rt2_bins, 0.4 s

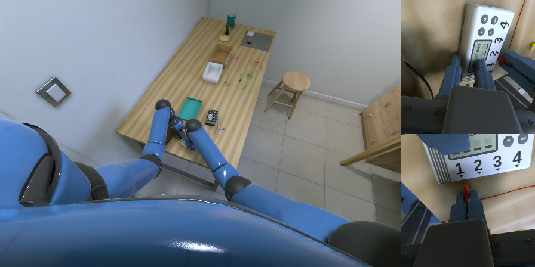R 443 114 23, 1 0 -100, 87 -50 0, 7. L 489 195 30, -23 -41 -88, -44 -76 48, 24. Camera 93 12 837, 48 9 -87, 19 -98 0

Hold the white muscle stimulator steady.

0 129 130 127 128 128 128 255 128 128 121 129 127 127 195
